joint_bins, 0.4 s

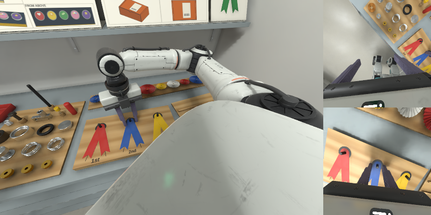R joints 83 50 -77 116 89 -99 89, 407 -204 33, 0 0 -100, -40 -92 0, 38. L joints 132 44 -99 103 -55 103 -102, 382 198 248, 0 0 -100, 30 -95 0, 128. Torso joints 284. Base. Head -52 46. Camera 120 -63 414, 43 -55 -72, -78 -62 0

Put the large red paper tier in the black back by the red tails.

137 130 134 124 137 118 129 156 128 128 128 128 128 128 128 255 128 128 128 128 128 128
